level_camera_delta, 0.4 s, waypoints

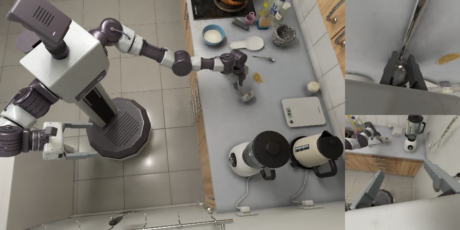R -267 765 163, 84 53 13, 31 -26 -91, 104. L 395 1229 575, 25 93 -28, 83 -5 55, 26. Camera 2120, 1 95 31, 100 -1 0

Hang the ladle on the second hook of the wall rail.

R500500500 L502528500500501500500
